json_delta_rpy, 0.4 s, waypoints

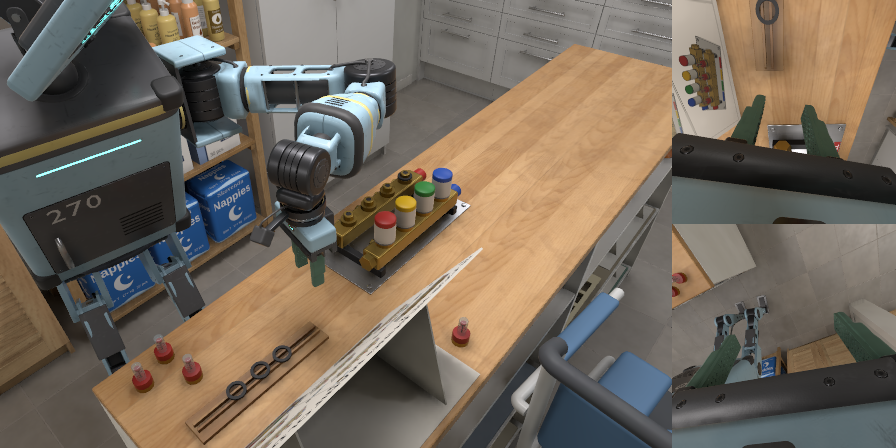R 307 -394 344, 0 0 -100, 0 -100 0, 110. L 454 222 134, -1 1 -100, -100 5 1, 43. Base. Camera 989 -93 763, -62 43 -65, 59 80 -3

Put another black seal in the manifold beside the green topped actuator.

{"right": {"position": {"x": -0.1, "y": -0.1, "z": 0.1}, "rotation": {"roll": 0.1, "pitch": 0.0, "yaw": 0.0}}, "left": {"position": {"x": 37.9, "y": -86.4, "z": -46.5}, "rotation": {"roll": -0.2, "pitch": -0.3, "yaw": 0.0}}, "base": {"forward": -0.1, "left": 0.0, "turn_left": 0.0}}
